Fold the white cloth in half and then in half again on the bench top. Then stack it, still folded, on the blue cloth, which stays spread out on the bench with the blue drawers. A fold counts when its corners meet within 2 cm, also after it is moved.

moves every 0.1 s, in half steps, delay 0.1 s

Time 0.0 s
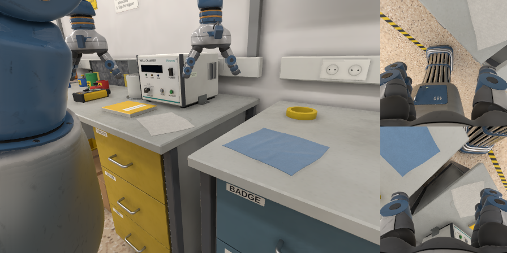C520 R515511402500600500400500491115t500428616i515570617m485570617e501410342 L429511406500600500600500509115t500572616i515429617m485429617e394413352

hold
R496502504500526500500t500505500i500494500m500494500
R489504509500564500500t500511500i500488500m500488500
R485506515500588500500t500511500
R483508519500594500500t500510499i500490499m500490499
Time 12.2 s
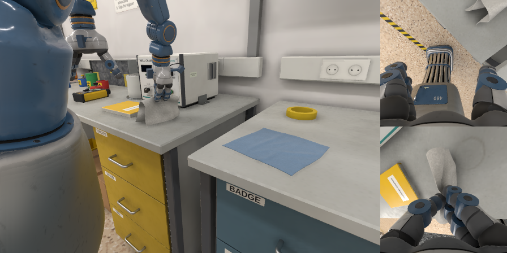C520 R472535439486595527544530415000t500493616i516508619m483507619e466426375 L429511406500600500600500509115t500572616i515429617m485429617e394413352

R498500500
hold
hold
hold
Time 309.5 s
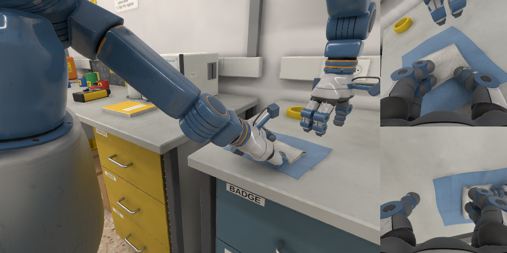C520 R583542372497600498412497453079t500448616i515549617m485550617e536445330 L547555364576550541531529409027t500527615i515478617m485478617e444481342

L498502502496494498500t500501501i500496500m500497500
Lt500504502i500493501m499493501
Li500493501m499493501
Lt500505501m499493501
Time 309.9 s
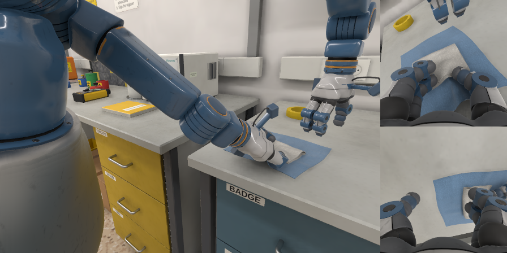C520 R583542371497600498412497453079t500448616i515549617m485550617e536445330 L547555364575550542533527409028t500526615i515476617m486476617e444481342

Lm499495501
Lt500505501m499496500
Lm499499500
Lm500501500
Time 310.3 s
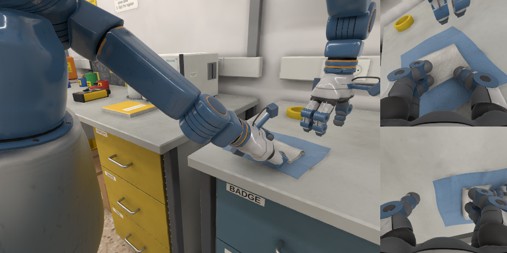C520 R583542371497600498412497453079t500448616i515549617m485550617e536445330 L547555364575550542533526410035t500529615i515472617m485471617e444481342

Lt500504501
Lt500506501i500497500m500499500
L498504500498500500500t500507501
L498504502498498500500
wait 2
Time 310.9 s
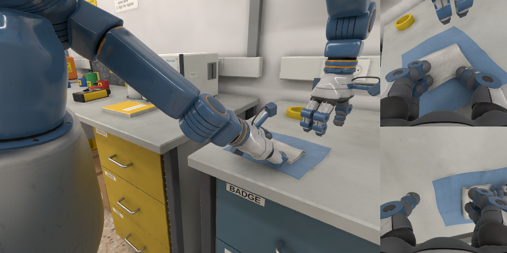C520 R583542371497600498412497453079t500448616i515549617m485550617e536445330 L547555365575550543535525410041t500533616i515470617m485470617e444481342

Lt500504501
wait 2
L500498496t500503501
L500490496
L500482500
L500478502500502500500t500499500
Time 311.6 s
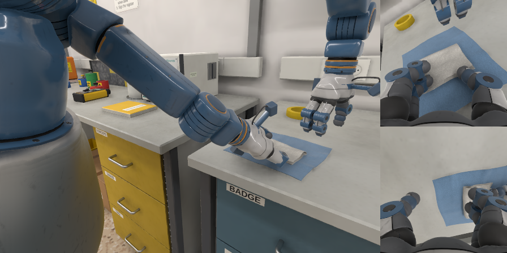C520 R583542371497600498412497453079t500448616i515549617m485550617e536445330 L547554364575551543534525410043t500535617i515469617m485470617e444479343

L492478508500510500500t500497499
L483482513500518500500
L479488521500522500500
L479494523500522500500
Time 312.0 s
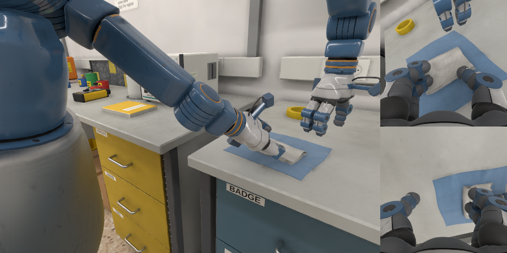C520 R583542371497600498412497453079t500448616i515549617m485550617e536445330 L544549367578551536526525407041t500533616i515469617m485470617e439475350

L485498517500514500500t500499500
hold
hold
hold
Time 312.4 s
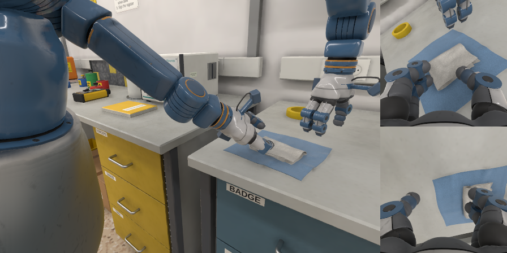C520 R583542372497600498412497453079t500448616i515549617m485550617e536445330 L542549369581551529518525405040t500532616i515469617m485470617e436475354

R512516505502500498500 L518500493506508500500
R526534507502500494500 L535500488514516501500
R528548506502500494500 L545500485518518501500
R520550505504500494500 L545500485516518499500
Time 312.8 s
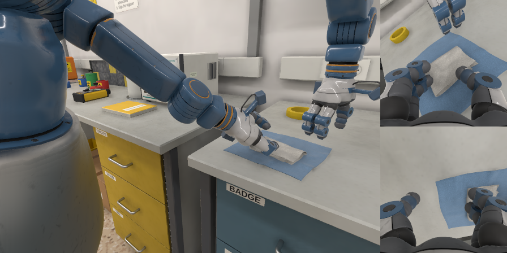C520 R587547373500600500412499453079t500448616i515549617m485550617e537452331 L547549368583549526511532406040t500532616i515469617m485470617e439478349

R510542503504500494500 L535504486514516499500
R502528500502500494500 L523506491512514501500
R500514500 L510510497508508500500
L502512500
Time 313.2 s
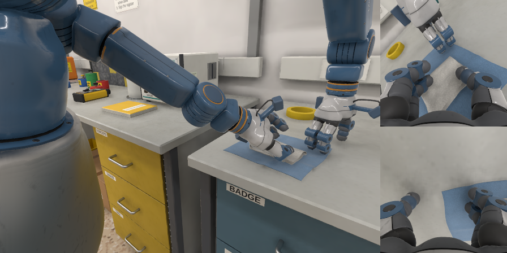C520 R588555373503600502412504453079t500448616i515549617m485550617e538456332 L554550365586547521500541409040t500532616i515469617m485470617e442485345

L500510500
L500506500
L496504498
L494502498
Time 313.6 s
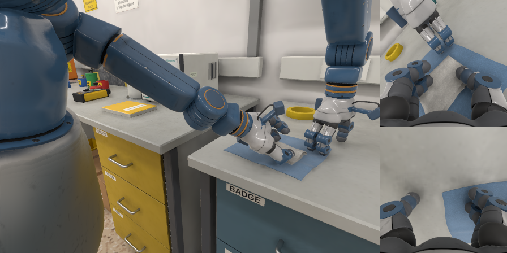C520 R588555373503600502412504453079t500448616i515550617m485550617e538456332 L554552365586547521500541409040t500532616i515469617m485470617e442486345

L494498500
L494500498
hold
hold
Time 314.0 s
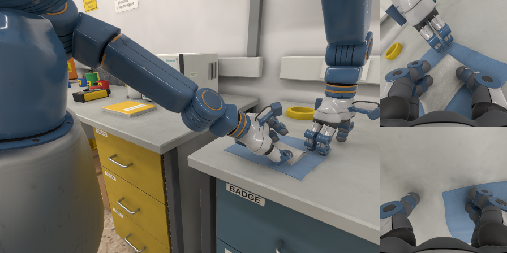C520 R588555373503600502412504453079t500448616i515550617m485550617e538456332 L552553365586547521500541409040t500532616i515469617m485470617e441486346

L500498500
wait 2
Ri500501501 L496500500
L494500498
hold
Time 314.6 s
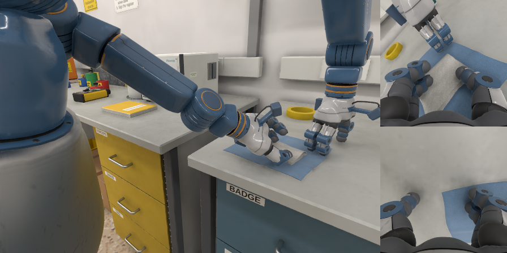C520 R588555373503600502412504453079t500448616i515550617m485550617e538456332 L552553365586547521500541409040t500532616i515469617m485470617e441485347

L496498500
L496498500
L496496500
L496490500
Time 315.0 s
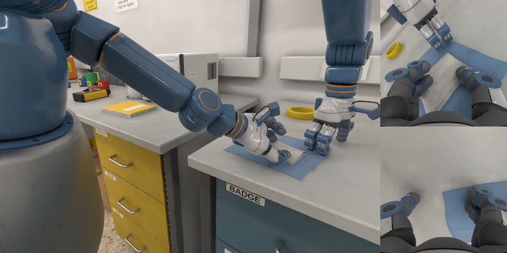C520 R588555373503600502412504453080t500448616i515550618m485550617e538456332 L551552365586547521500541409040t500532616i515469617m485470617e440484348

Ri499500499 L494484502
L488482505
L479486511
L475490515
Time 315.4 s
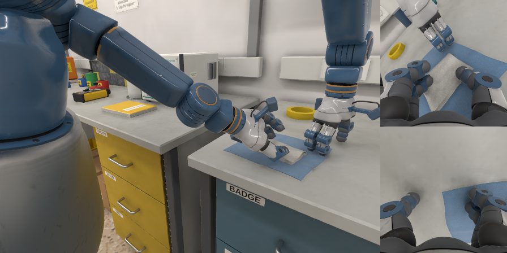C520 R588555373503600502412504453079t500448616i515550617m485550617e538456332 L549549366586547521500541409040t500532616i515469617m485470617e438480351

L475496517
L483498511
Ri500499500
Ri501499500
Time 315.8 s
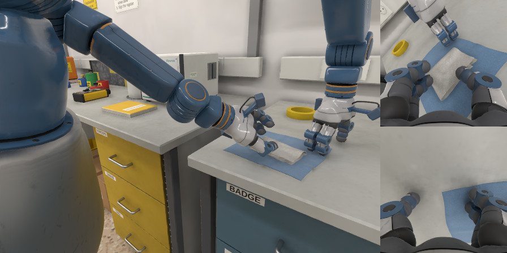C520 R588555373503600502412504453079t500448616i515550617m485550617e538456332 L545548368586547521500541409040t500532616i515469617m485470617e435478355

hold
L502500498
L512500497
L527502492
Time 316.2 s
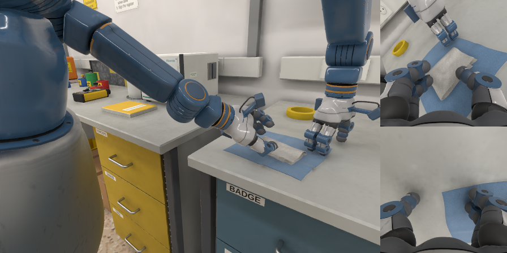C520 R588555373503600502412504453079t500448616i515550617m485550617e538456332 L545548368586547521500541409040t500532616i515469617m485470617e436479354

L537504486
L541504486
L537508488
L529510490
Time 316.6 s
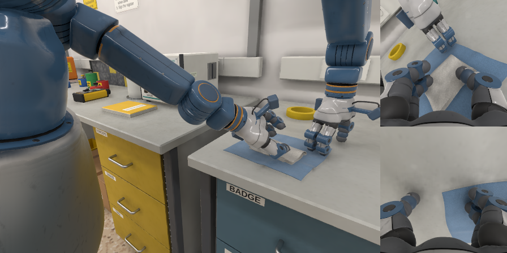C520 R588555373503600502412504453079t500448616i515550617m485550617e538456332 L553549366586547521500541409040t500532616i515469617m485470617e442484345

L516512493
L508512496
L502512498
L500510500
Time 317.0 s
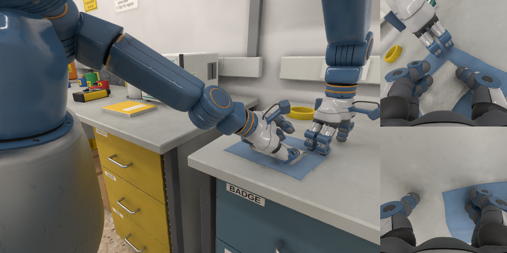C520 R588555373503600502412504453079t500448616i515550617m485550617e538456332 L557552365586547521500541409040t500532616i515469617m485470617e444488341

L496506498
L494500498
L494498498
L494500498
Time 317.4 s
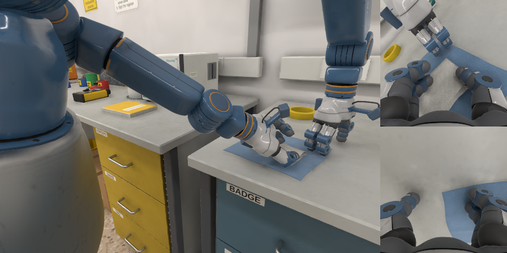C520 R588555373503600502412504453079t500448616i515550617m485550617e538456332 L556553364586547521500541409040t500532616i515469617m485470617e443488342

L492500498
L492498500
L496500498
hold
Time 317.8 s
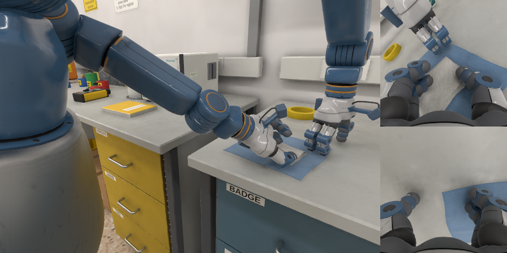C520 R588555373503600502412504453079t500448616i516550617m485550617e538456332 L554553364586547521500541409040t500532616i515469617m485470617e442487344

L500500498
hold
hold
L498496500
